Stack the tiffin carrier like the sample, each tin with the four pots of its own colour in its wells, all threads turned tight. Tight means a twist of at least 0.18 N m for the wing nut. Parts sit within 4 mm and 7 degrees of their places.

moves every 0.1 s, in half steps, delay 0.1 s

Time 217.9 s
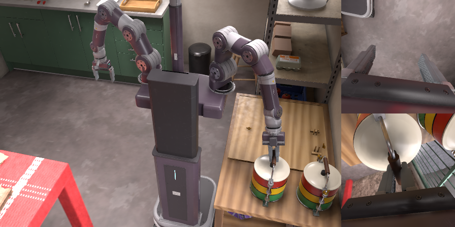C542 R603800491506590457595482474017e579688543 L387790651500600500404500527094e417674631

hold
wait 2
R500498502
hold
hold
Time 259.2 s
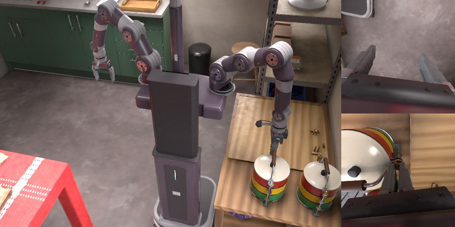C542 R609808516500600500528500596010e598683528 L387790651500600500404500527094e417674631

R500500502500612500500
R500500502500610498500
R500500502500610498500
R502500502500610500500
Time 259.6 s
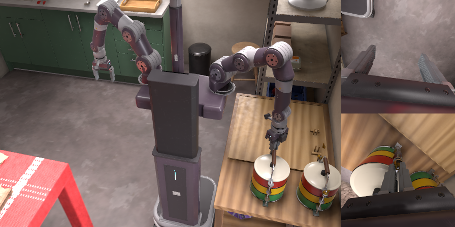C542 R609808516500600499594500534010e598683528 L387790651500600500404500527094e417674631

R502500502502612500500
R502498502500612498500
R502498502500612498500
R502500502500610498500
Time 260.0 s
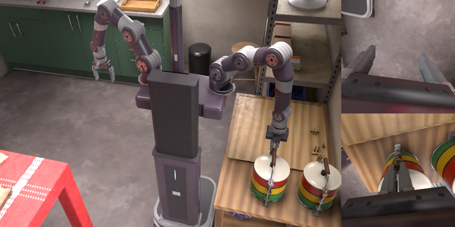C542 R609808516500600500592500462010e598683528 L387790651500600500404500527094e417674631

R502500500500610498500
R502500500500610498500
R502500500500610500500
R502498500500612500500
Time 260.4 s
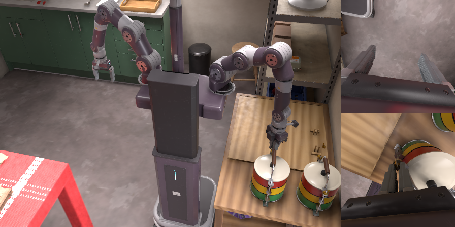C542 R609808516500600500525500403010e598683529 L387790651500600500404500527094e417674631

R502492500500612498500
R500486500500596498500
R500486502500516500500
R500490502498430502500
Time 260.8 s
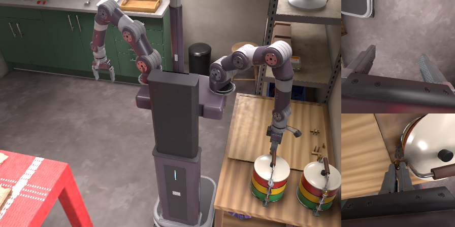C542 R610807516500600500457500410010e597682529 L387790651500600500404499527094e417674631

R500494502498390502500
R500498502500382502500
R500500502500380502500
R500500502500382500500
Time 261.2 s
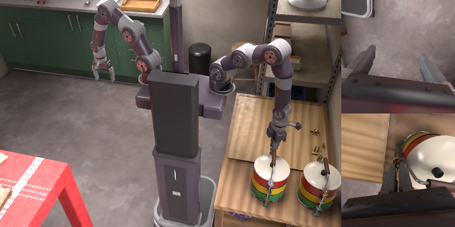C542 R609806516500600499534500406010e597681530 L387790651500600500404500527094e417674631

R502498500500382500500
R500498500500380502500
R500498502500382502500
R500500502500382502500
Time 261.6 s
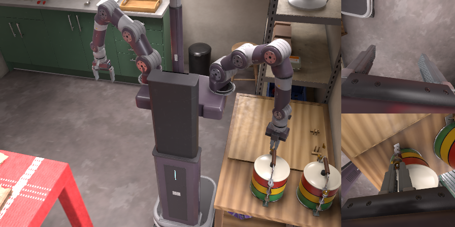C542 R609806516500600500590500457010e597681530 L387790651500600500404500527094e417674631

R502500502500380502500
R502500502500382500500
R500498502500380500500
R498500502498382502500
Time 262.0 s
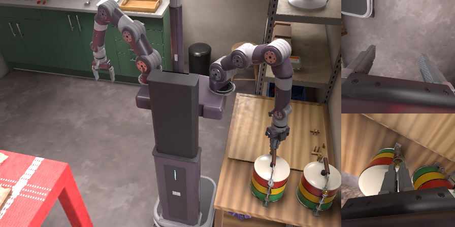C542 R610806516500600500590500544010e597681530 L387790651500600500404500527094e417674631

R500506502498380502500
R502512500500390502500
R502508500500432500500
R500502500500474500500
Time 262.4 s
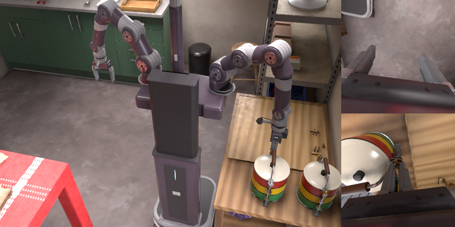C542 R609807516500600500525500597010e597682529 L387790651500600500404500527094e417674631

hold
hold
R502502502500540500500
R502506502500582500500
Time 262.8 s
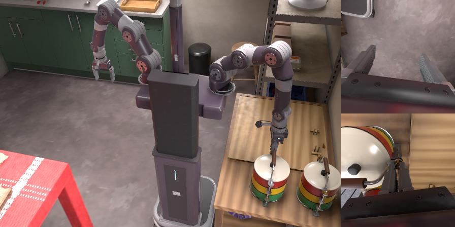C542 R609807516500600500513500599010e597683529 L387790651500600500404500527094e417674631

R500506502500600498500
R500502502500604498500
R500500502500606500500
R500498502500606500500
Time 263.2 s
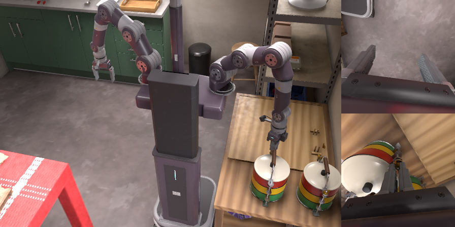C542 R609808516500600500580500560010e598683529 L387790651500600500404500527094e417674631

R500498502500606498500
R502500502500608498500
R502500502500608498500
R502500502500608498500
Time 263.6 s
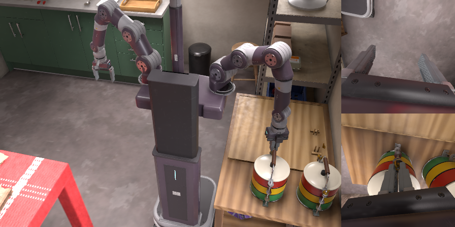C542 R609808516500600499599500485010e597684529 L387790651500600500404500527094e417674631

R502500502500606498500
R502500502502606500500
R502498502502606500500
R502498500500608498500
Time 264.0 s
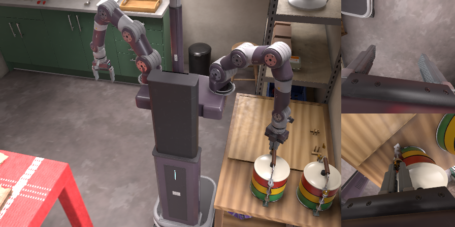C542 R609808516499600500558500418010e597684529 L387790651500600500404500527094e417674631

R502500500498606498500
R500498500498606498500
R500492500500606498500
R500486500500592500500
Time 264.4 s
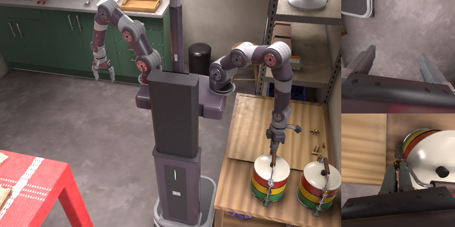C542 R609808516500600499492499400010e597684530 L387790651500600500404500527094e417674631

R500486502500514500500
R500488502500432500500
R500494502500390502500
R500498502500380502500
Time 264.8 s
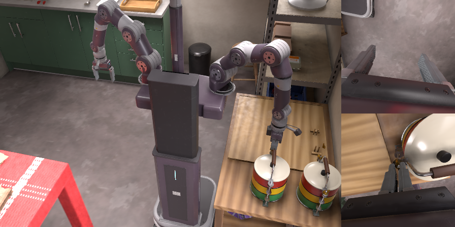C542 R609806516500600500478500402010e596682531 L387790651500600500404500527094e417674631

R502500500500380502500
R502500500498380502500
R500500502500382500500
R500498502500382500500
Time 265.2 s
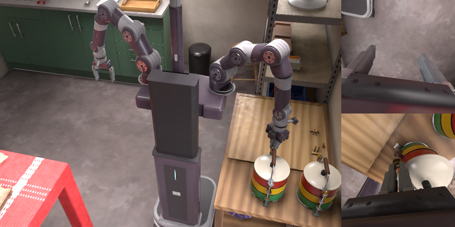C542 R609806516500600499572500430010e596682531 L387790651500600500404500527094e417674631

R500498502500382502500
R500500502500382502500
R502500500500380502500e506498494 Le502500500
R502500500498382502500
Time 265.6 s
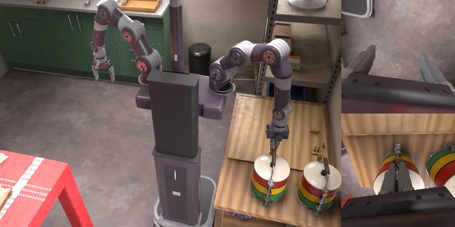C542 R609806516500600500599500512010e596681530 L387790651500600500404500527094e417674631

R500500502500382500500
R500500504500380502500
R500504502500380502500
R500510500500388502500
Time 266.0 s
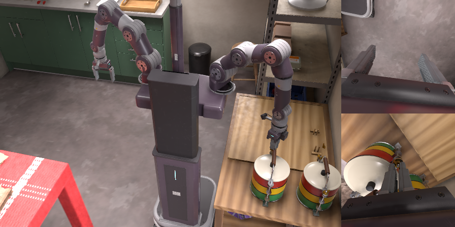C542 R609806516500600500562500578010e597681530 L387790651500600500404499527094e417674631

R500510500500430500500
hold
hold
R500498502498500500500
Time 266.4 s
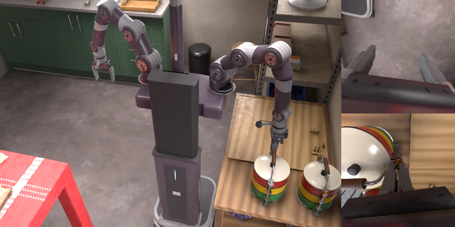C542 R609808516500600500514500599010e597683529 L387790651500600500404499527094e417674631

hold
hold
R500502502500540500500
R502506502502580500500
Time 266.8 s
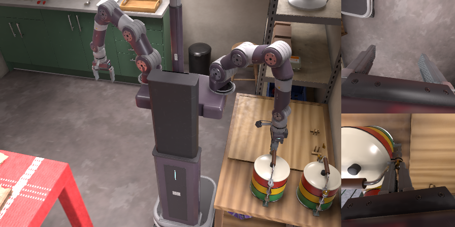C542 R609808516500600499517501598010e597683529 L387790651500600500404500527094e417674631

R502504500502598498500
R500502500500604498500
R500500502500606500500
R500500502500606500500
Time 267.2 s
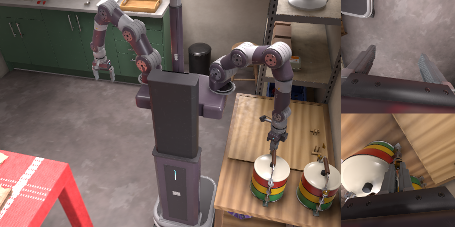C542 R609809516500600500573500568010e597684529 L387790651500600500404500527094e417674631

R502500502500608498500
R502500502500608498500
R502498502500608498500
R502498502500608500500
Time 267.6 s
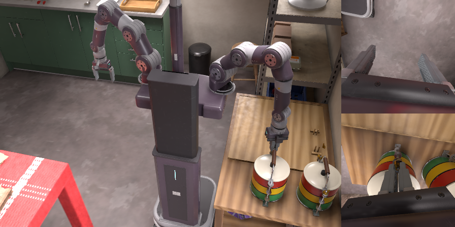C542 R609809516500600500599500485010e597684529 L387790651500600500404500527094e417674631

R502500502500608500500
R502500502500606498500
R502500500500606498500
R502500500500606498500
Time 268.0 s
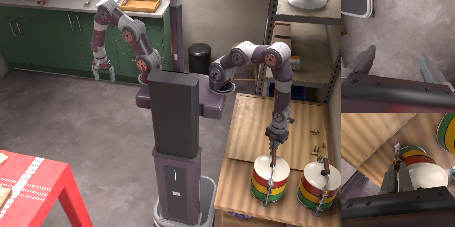C542 R609809516500600500565500424010e597684530 L387790651500600500404500527094e417674631

R502500500500608498500
R500498500500606498500
R500492500500606500500
R500486500500590500500
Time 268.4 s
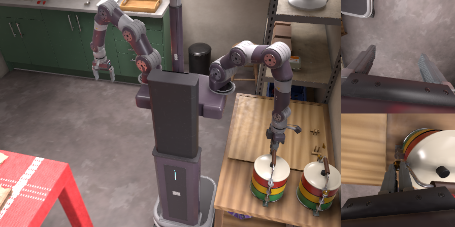C542 R609808516500600500481500402010e597684530 L387790651500600500404500527094e417674631

R500486502500512500500
R500488502500430500500
R500494502498390502500
R500498502498380502500
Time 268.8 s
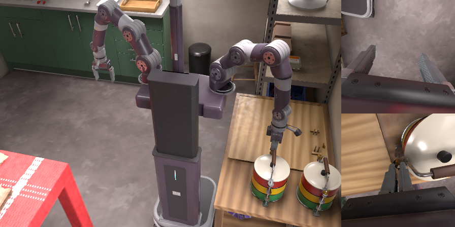C542 R609806516500600500478500402010e596682531 L387790651500600500404500527094e417674631

R502500502500380502500
R502500500500382502500
R500500500500382500500
R500498502500380500500
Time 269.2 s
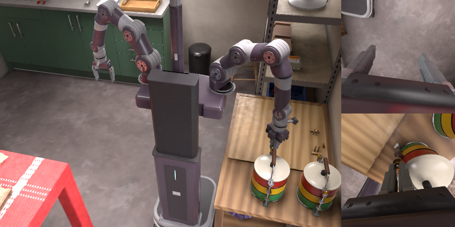C542 R610806516500600499562500422010e596682531 L387790651500600500404500527094e417674631

R500498502500382502500
R500500502500380502500
R500500502500380502500
R500500502498382502500
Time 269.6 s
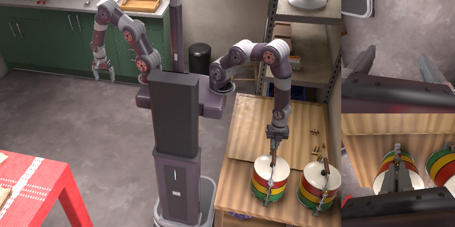C542 R609806516500600500600500501010e596682531 L387790651500600500404500527094e417674631

R502498500498382502500
R502500500500380502500
R500506502500380502500
R500512502500388502500
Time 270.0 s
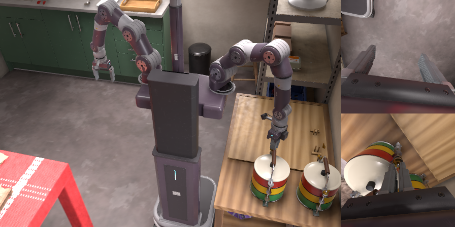C542 R609806516500600499553501585010e596682531 L387790651500600500404500527094e417674631

R500508502500430500500
R500502500500476500500
hold
hold
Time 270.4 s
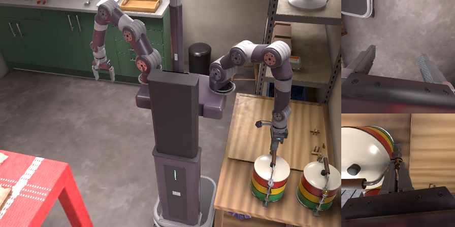C542 R609808516500600500513500599010e597683530 L387790651500600500404500527094e417674631

R500502502500542500500
R502506502500582500500
R502506502500600498500
R500502502500602498500
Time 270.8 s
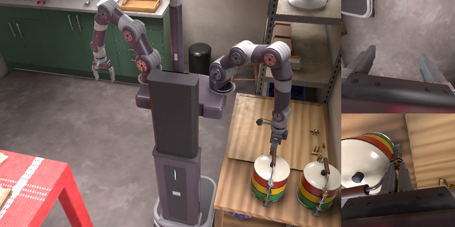C542 R609808516500600500542501591010e597684530 L387790651500600500404500527094e417674631

R500500502500606498500
R500498502500608500500
R502498502500606500500
R502498502500606498500
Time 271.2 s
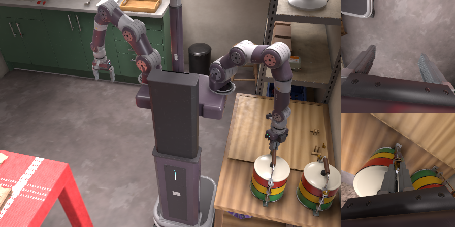C542 R609809516499600499597501524010e597684530 L387790651500600500404500527094e417674631

R502498502500606498500
R502500502500608498500
R502500502500606498500
R502500500500606498500
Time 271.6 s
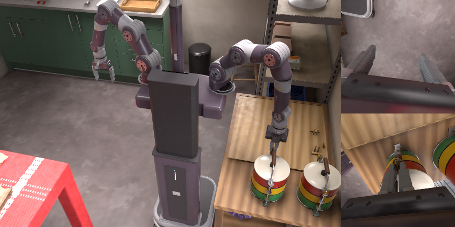C542 R609809516500600499585500447010e596684530 L387790651500600500404500527094e417674631

R502500500500606498500
R502500500500606498500
R502498500500606498500
R502498500500606500500
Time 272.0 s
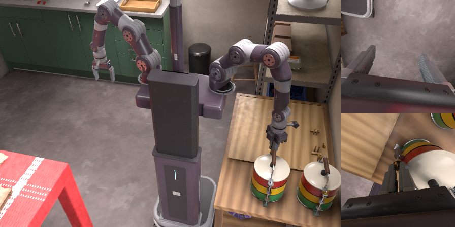C542 R609809516500600500521500402010e596685530 L387790651500600500404500527094e417674631

R500492500500606500500
R500486500500590498500
R500486502500512500500
R500490502500430502500
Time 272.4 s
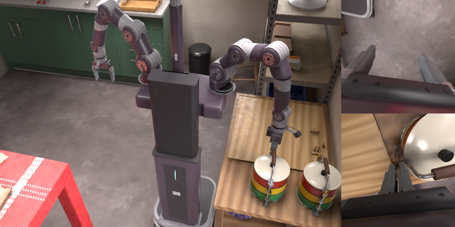C542 R609807516500600500457500410010e595683531 L387790651500600500404499527094e417674631

R500494502500392502500
R500498502500382500500
R502500502500380500500
R500500502500382502500e506498494 Le502500500
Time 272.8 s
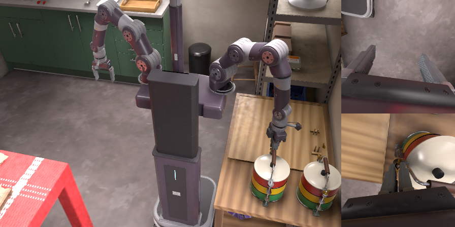C542 R609806516500600500523500403010e595682532 L387790651500600500404500527094e417674631

R500500502498380502500
R502500500500380500500
R500498500500380500500
R500498500500382502500
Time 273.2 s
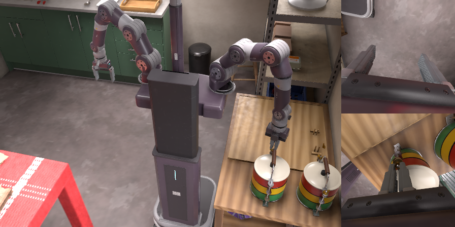C542 R610806516500600500595500468010e595682531 L387790651500600500404500527094e417674631

R500500502498382502500
R500500502500380502500
R502498502500382502500
R502500502500380500500
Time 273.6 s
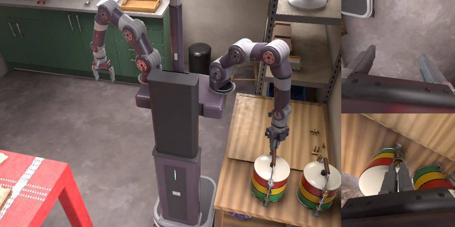C542 R609806516500600500590500544010e596682531 L387790651500600500404500527094e417674631

R500506502500380500500
R500510500498390502500
R500508500498432502500
R500502502500476500500
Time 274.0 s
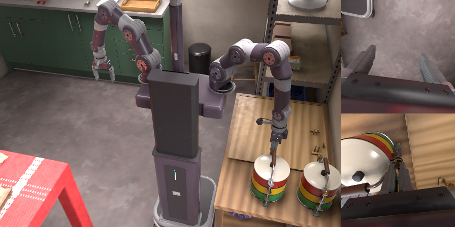C542 R609807516500600499524500597010e596683530 L387790651500600500404500527094e417674631

R500500502
R500500500500500500500
R500500500500506500500
R502502502500540500500
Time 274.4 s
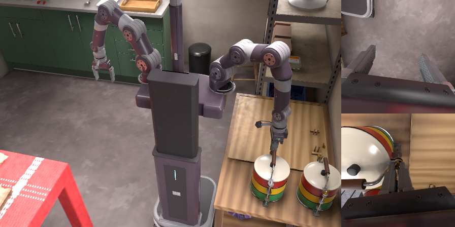C542 R609808516500600500513500599010e596683530 L387790651500600500404500527094e417674631

R502506502500578500500
R500504502500596500500
R500500502500604498500
R500500502500608498500
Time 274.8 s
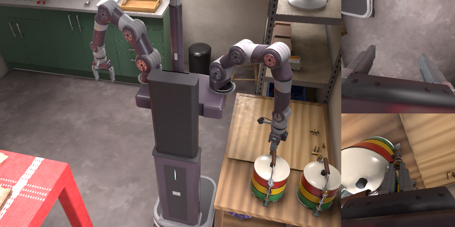C542 R609809516500600499565501576010e597684530 L387790651500600500404500527094e417674631

R500500502500608500500
R500500502500606500500
R502500502500606498500
R502498502500608498500
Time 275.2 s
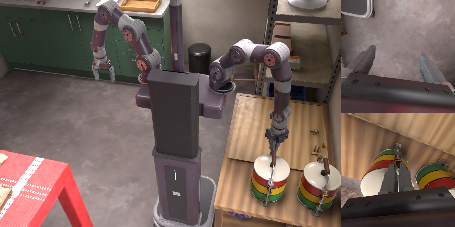C542 R609809516499600499600501506010e596685530 L387790651500600500404500527094e417674631

R502498502500608498500
R502500502500606498500
R502500500500606498500
R502500500500608498500
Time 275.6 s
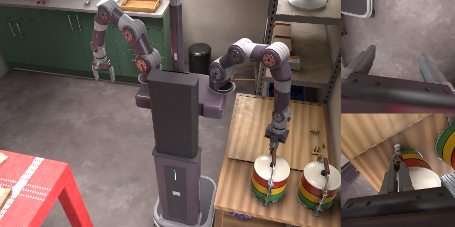C542 R609809516500600499573500432010e596685531 L387790651500600500404500527094e417674631

R502500500500606498500
R502500500500606498500
R502498500500606498500
R500492500500606500500
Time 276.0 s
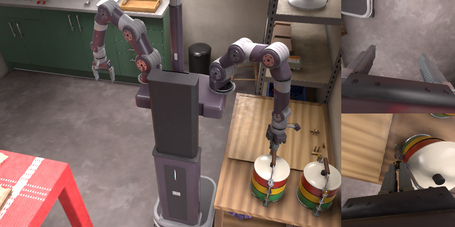C542 R609809516500600500502500400010e596685531 L387790651500600500404500527094e417674631

R500486500500594500500
R500486502500514500500
R500490502500430500500
R500494502500390502500
